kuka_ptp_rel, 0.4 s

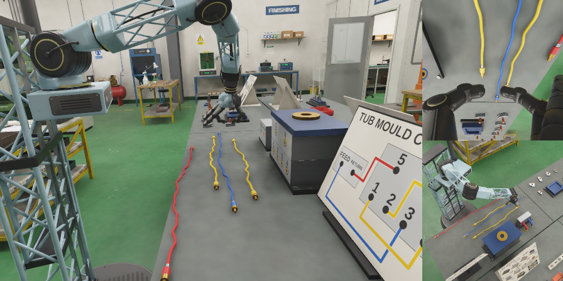R joints 21 71 58 98 116 -41 74, 721 289 126, 2 31 -95, -97 24 6, 28, tips 0 -27 158, 30 123 159, 0 25 160, -30 123 159. Torso joints 700. Camera 260 -1000 457, 26 92 -30, 96 -29 -5

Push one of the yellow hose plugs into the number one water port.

PTP_REL {A1 -1.64, A2 5.55, A3 -2.14, A4 -5.32, A5 -1.47, A6 1.78, A7 -2.67}
GRIP(27.8)
